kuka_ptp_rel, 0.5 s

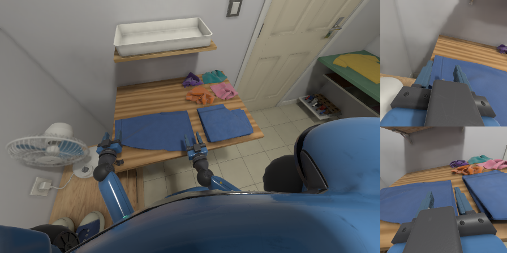R joints -43 -33 129 -76 -44 76, 415 -110 851, 100 0 -9, 0 -100 0, 54. L joints 19 -16 124 33 -35 -32, 533 295 855, 98 0 -22, 0 -100 0, 54. Torso joints 537. Base. Camera 98 -18 1450, 53 -14 -84, -26 -97 0

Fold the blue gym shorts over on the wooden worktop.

R: PTP_REL {A1 -6.71, A2 -2.22, A3 8.62, A4 11.97, A5 -11.67, A6 -11.16}
R: GRIP(53.7)
L: PTP_REL {A1 2.12, A2 -2.12, A3 8.15, A4 -5.36, A5 -12.20, A6 5.25}
L: GRIP(54.2)
